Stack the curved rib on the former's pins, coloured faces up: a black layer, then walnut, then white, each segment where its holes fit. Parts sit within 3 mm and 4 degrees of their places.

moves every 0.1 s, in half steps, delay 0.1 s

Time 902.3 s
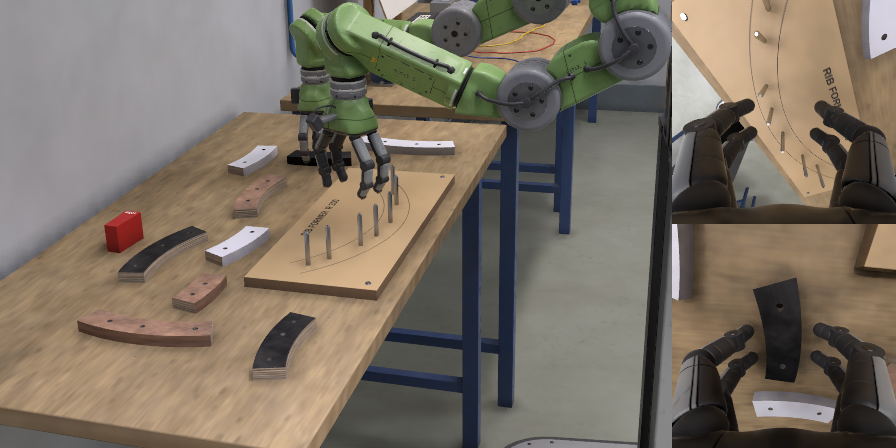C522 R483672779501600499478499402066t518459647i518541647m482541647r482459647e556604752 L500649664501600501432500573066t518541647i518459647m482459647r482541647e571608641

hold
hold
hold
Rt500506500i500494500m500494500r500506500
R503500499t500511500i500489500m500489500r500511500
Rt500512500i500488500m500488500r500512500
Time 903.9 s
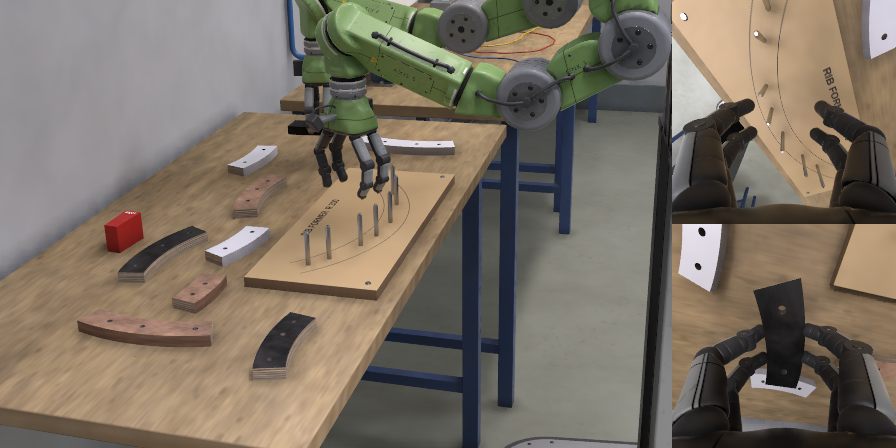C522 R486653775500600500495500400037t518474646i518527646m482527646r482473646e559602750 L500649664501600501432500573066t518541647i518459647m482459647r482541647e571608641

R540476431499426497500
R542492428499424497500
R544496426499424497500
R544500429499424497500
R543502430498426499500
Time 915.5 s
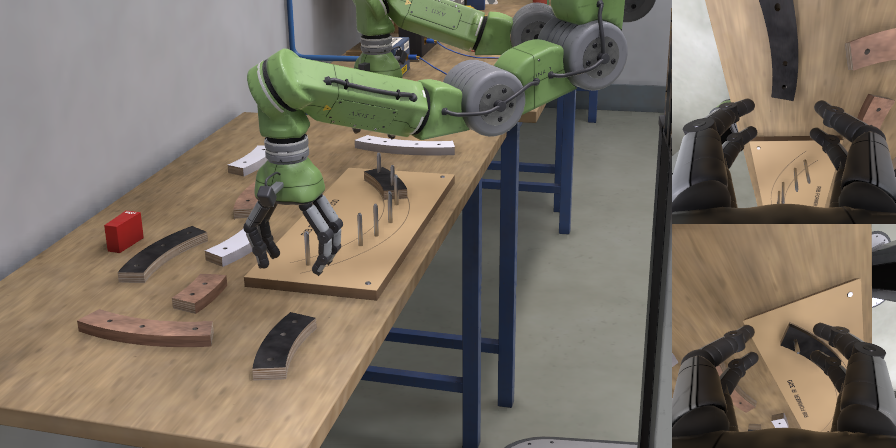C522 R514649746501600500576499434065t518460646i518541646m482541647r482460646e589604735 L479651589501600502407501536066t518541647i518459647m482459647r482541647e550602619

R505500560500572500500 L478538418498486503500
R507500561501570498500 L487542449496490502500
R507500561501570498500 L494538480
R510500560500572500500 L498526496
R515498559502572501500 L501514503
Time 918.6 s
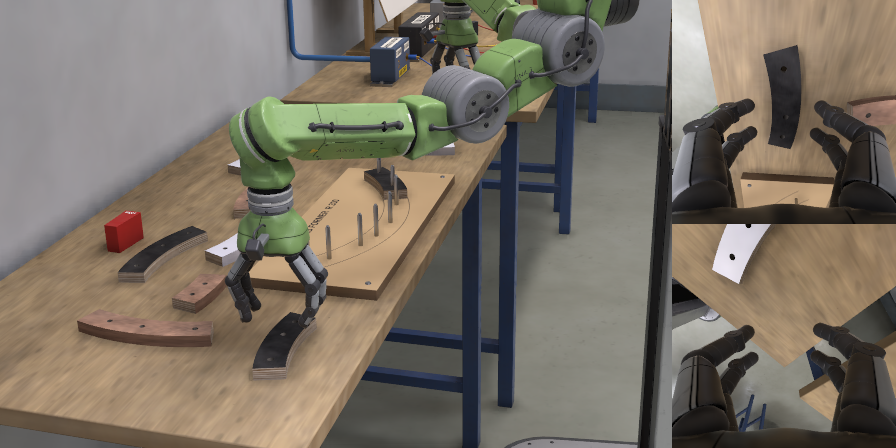C522 R561649818499600500451500587065t518460646i518541646m482541647r482460646e597609754 L474662574500600501404500527066t518541647i518459647m482459647r482541647e542602610

L499514502502498501500
L494532501
L496546500
R501500498 L499550502
L502534501
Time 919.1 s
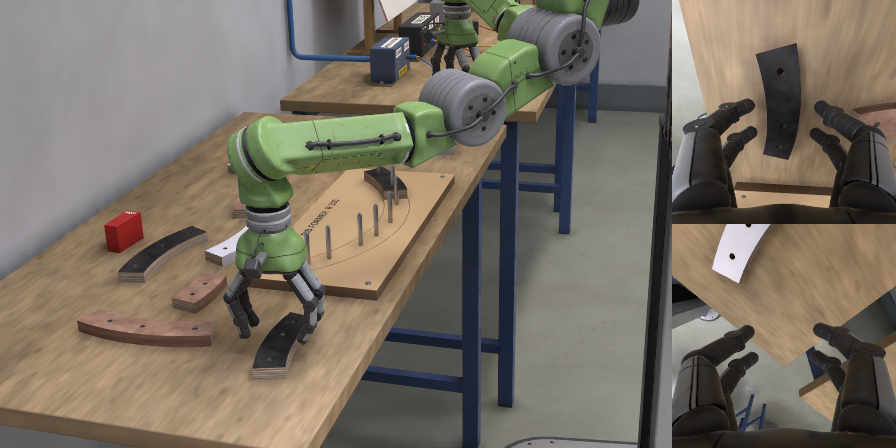C522 R561649818499600500451500587065t518460646i518541646m482541647r482460646e597609754 L473670574501600502404500526066t518541647i518459647m482459647r482541647e541603610

L502514501
L502502501
hold
hold
hold
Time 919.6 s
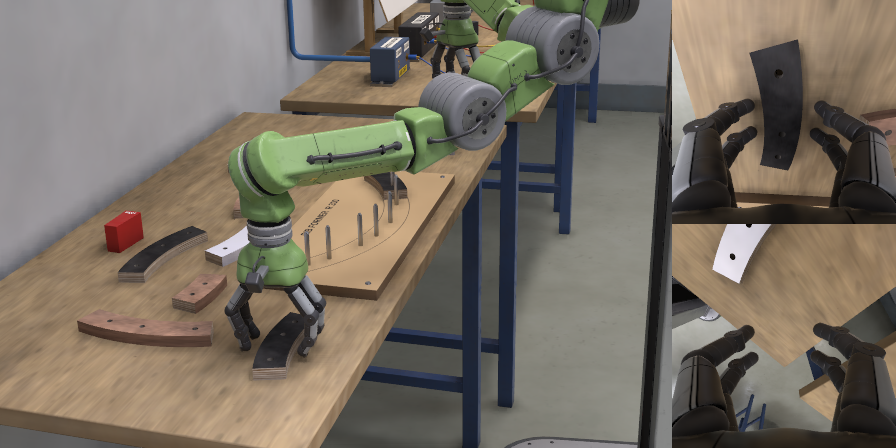C522 R561649818499600500451500587065t518460646i518541646m482541647r482460646e597609754 L473673574500600501404500526066t518541647i518459647m482459647r482541647e541604610

L503500499t500497500i500503500m500503500r500497500
Lt500492500i500508500m500508500r500492500
L503502499t500488500i500512500m500512500r500488500
Lt500488500i500512500m500512500r500488500
L502500501
L500498500t500492498i500511497m500511497r500489497
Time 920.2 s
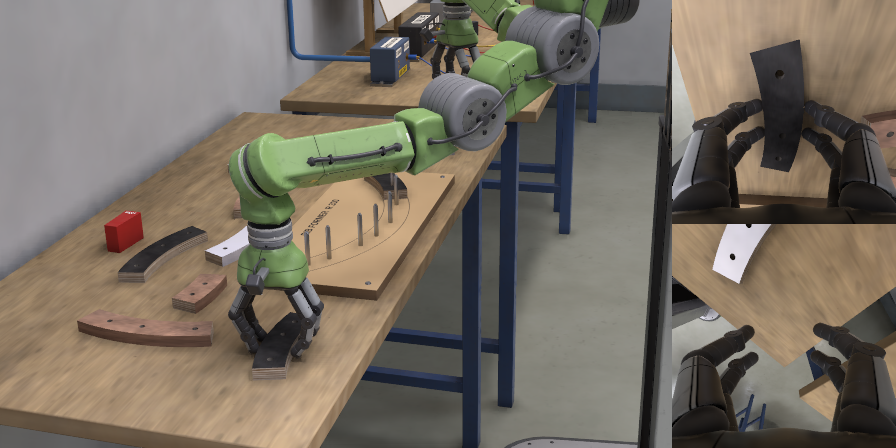C522 R561649818499600500451500587065t518460646i518541646m482541647r482460646e597609754 L473674574500600502404500526042t518529647i518470647m482470647r482529647e541604610

L501484498t500482494i500526491m500526491r500475491
L501464498t500472488i500539482m500539482r500462482
L503436502500498500500t500471488i500540482m500540482r500461482
L505414510500492500500t500472488m500539482
L511408532500470500500
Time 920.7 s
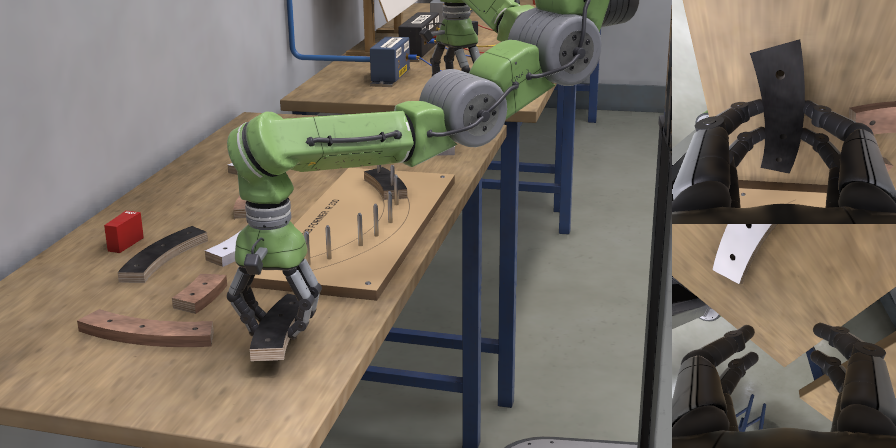C522 R561649818500600500451500587065t518460646i518541646m482541647r482460646e597609754 L473664574500600501403499525037t518526646i518473646m482473646r482526646e542603610

L516416554500448500500
L517444567501436498500i500540482r500463483
L518476570501430498500
L521494572501428498500
L522500570501428498500
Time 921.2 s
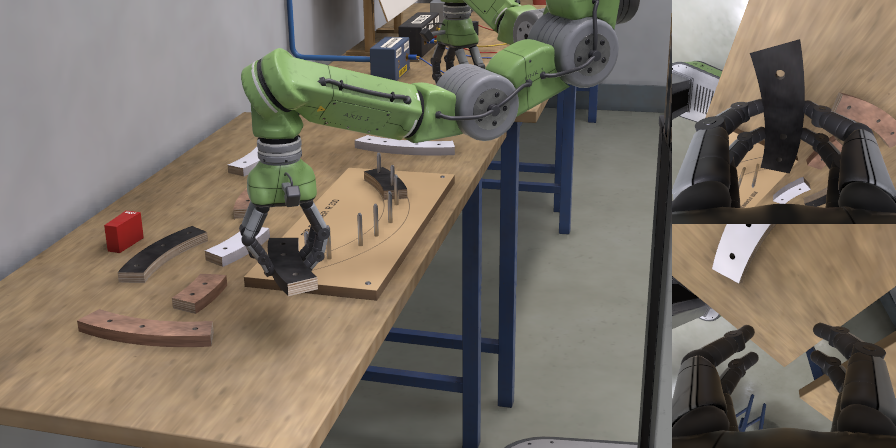C522 R561649818499600500451500587065t518460646i518541646m482541647r482460646e597609754 L477650589498600500404498473037t518526646i518473646m482473646r482526646e547603617

L522500570502428497500
L521500572503428499500
L520498574503426499500
L521498572501428498500e521510527
L521500569501428498500
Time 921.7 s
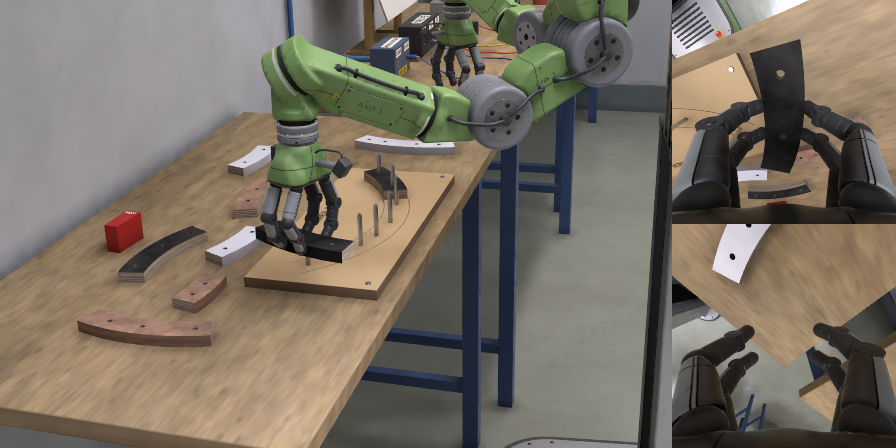C522 R561649818499600500451500587065t518460646i518541646m482541647r482460646e597609754 L483649608498600500442499418037t518526646i518473646m482473646r482526646e554610626

L521500569503428499500
L523500569503428499500
L522500568501430498500
L521502569501430498500
L521502569500428500500
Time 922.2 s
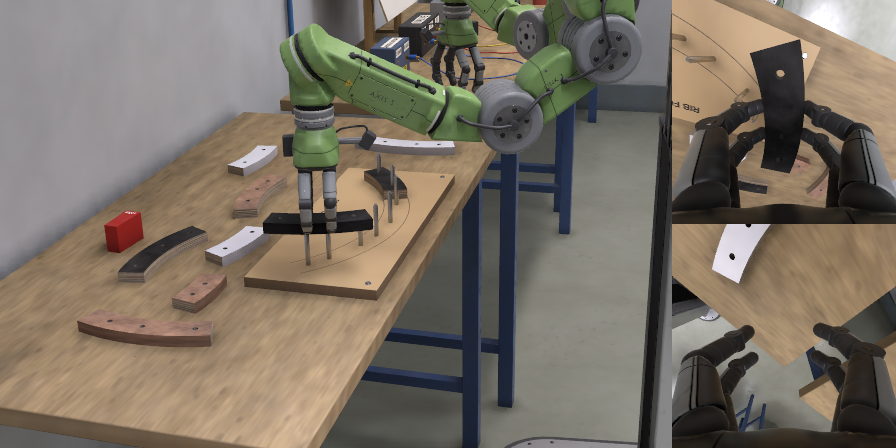C522 R561649818499600500451500587065t518460646i518541646m482541647r482460646e597609754 L488649628499600499506499400037t518526646i518473646m482473646r482526646e560614633

L521504565502430501500
L520506559503436499500
L515506544503452499500
L510506530503468499500
L506504518500482500500
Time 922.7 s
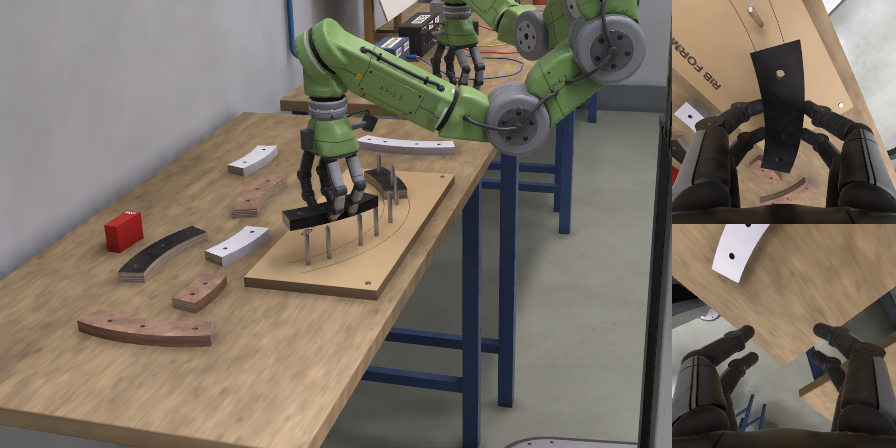C522 R561649818499600500451500587065t518460646i518541646m482541647r482460646e597609754 L493651643499600499558500418037t518526646i518472646m482473646r482526646e564616637

L504502509500490500500
hold
hold
L504500498
hold
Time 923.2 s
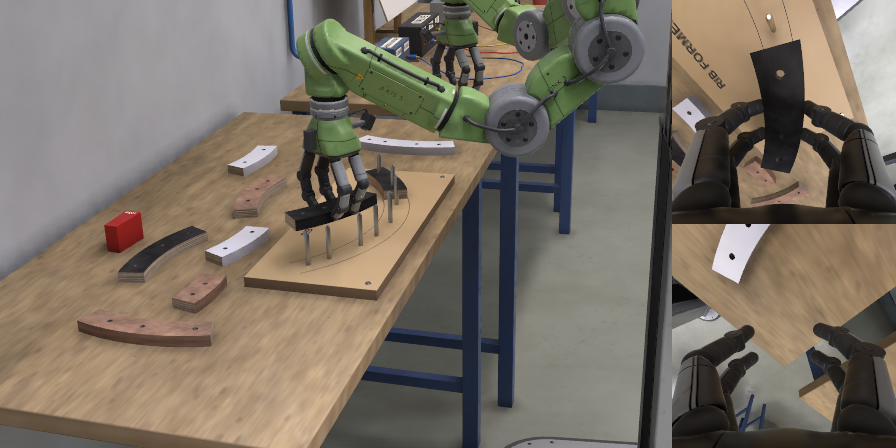C522 R561649818499600500451500587065t518460646i518541646m482541647r482460646e597609754 L493652645499600499563500422037t518526646i518473646m482473646r482526646e565617638

hold
hold
L503508499
L503516502502500501500
L504518500e506508499
L503514499e504502498
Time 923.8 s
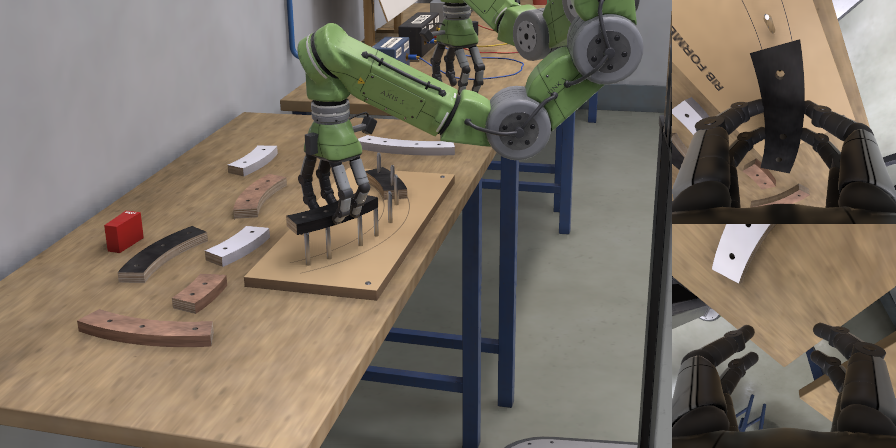C522 R561649818499600500451500587065t518460646i518541646m482541647r482460646e597609754 L494654646499600499563500422037t518526646i518473646m482473646r482526646e565618638

L504514498e501502498
L502518497e503504499
L501524498e506506499
L501530498e506508499
L499534497
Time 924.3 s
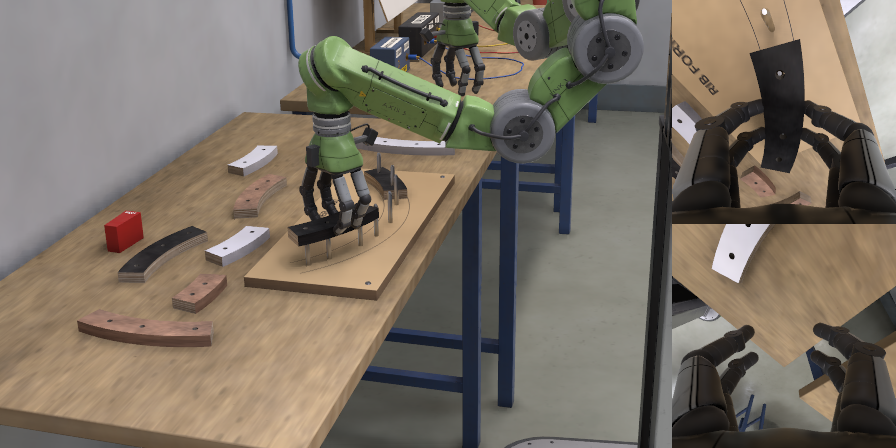C522 R561649818499600500451500587065t518460646i518541646m482541647r482460646e597609754 L494659646499600500563500422037t518526646i518472646m482473646r482526646e567620638

L499534497
L499532497
L501530498
L501524498
L499514497
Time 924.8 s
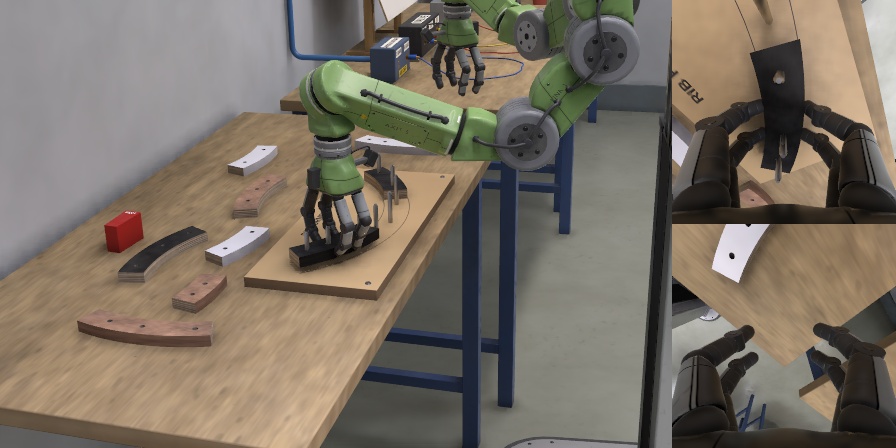C522 R561649818499600500451500587065t518460646i518541646m482541647r482460646e597609754 L494668646499600499563500422037t519526646i518472646m482473646r482526646e568623638

hold
L501504498
hold
hold
L500504496t500486495i500522493m500521493r500480494
L500502496t500499500i500501500m500501500r500499500
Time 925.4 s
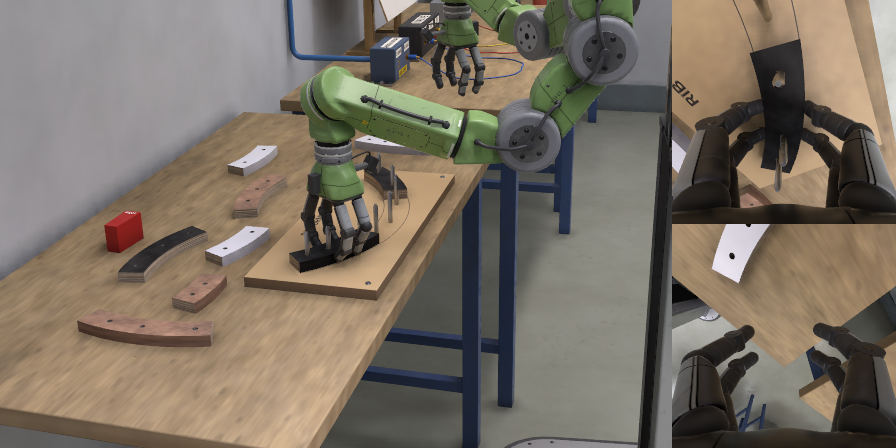C522 R561649818499600500451500587065t518460646i518541646m482541647r482460646e597609754 L494670646499600500563500422037t519526646i518473646m482473646r482526646e569623638

R501498498 Lt500501500i500499500m500499500r500501500
L500498496t500501500i500499500m500499500r500501500
L500490496t500501500i500499500m500499500r500501500
L501476498t500502500i500498500m500498500r500502500
L502446501t500509500i500491500m500491500r500509500
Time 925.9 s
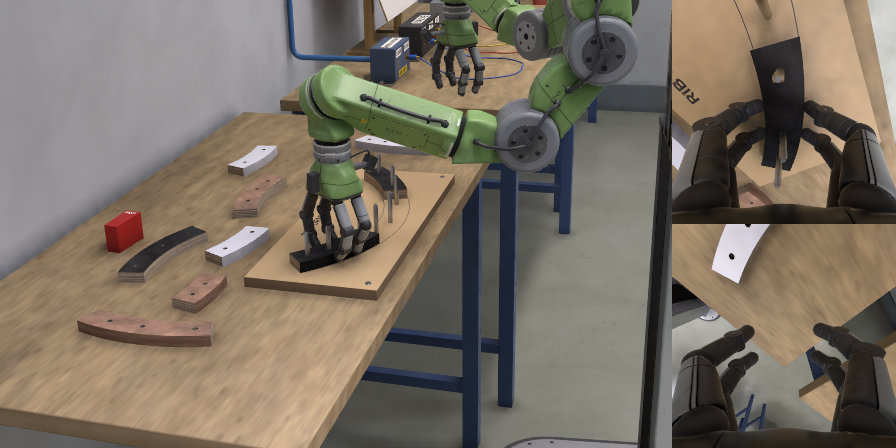C522 R561649818500600500451500587065t518460646i518541646m482541647r482460646e597609754 L494669645499600500563500422043t519529646i518470646m482470646r482529646e568623638

L497422508500498500500t500513500i500489500m500489500r500512500
L478422529498486499500t500510500
L456434553499474497500
L442458567501468498500
L437480572500466500500
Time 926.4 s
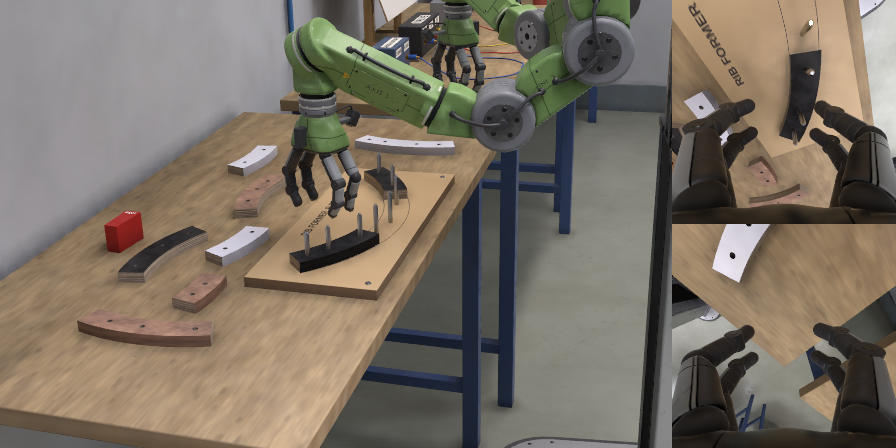C522 R561649818499600500451500587065t518460646i518541646m482541647r482460646e597609754 L487651654499600499573500431066t519541646i518459646m482459646r482541646e560615640

L437492572500464500500
L437496572502462501500
L435496570502464504500
L438496565501466503500
L453496553502474501500
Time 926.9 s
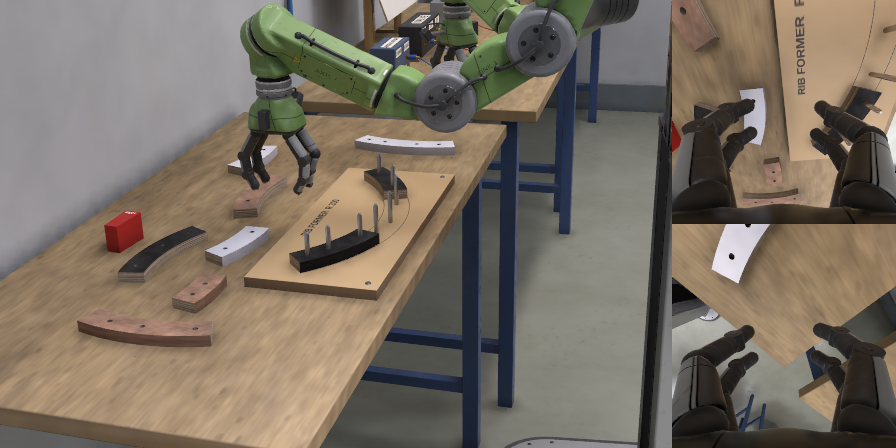C522 R561649818499600500451500587065t518460646i518541646m482541647r482460646e597609754 L469650674500600498591499459066t519541646i518459646m482459646r482541646e541610650

L471498536503482502500
L484500518502490504500
L493498507501494503500
L499498502
hold
